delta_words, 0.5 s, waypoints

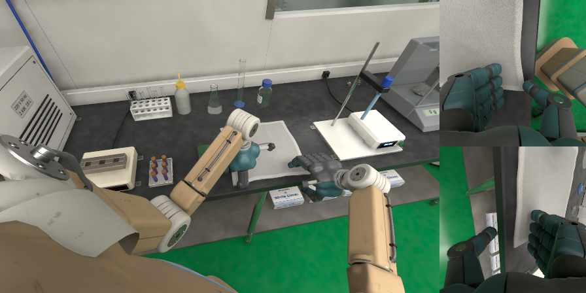R 329 674 441, -23 78 58, -13 -61 78, 73, tips 0 -50 180, 43 49 184, 14 49 184, -14 49 184, -43 49 184. L 70 655 438, 2 100 3, 16 3 -99, 45, tips 0 36 180, 43 -34 183, 14 -34 183, -14 -34 183, -43 -34 183. Camera 689, 0 75 66, 100 0 0

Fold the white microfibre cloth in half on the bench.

R down 13 near 1 tipaway 1 tipright 1 close 1t500499500i500498500m500498500r500498500l500498500 L down 8 tipleft 1 open 1t500500500i500500500m500500500r500500500l500500500
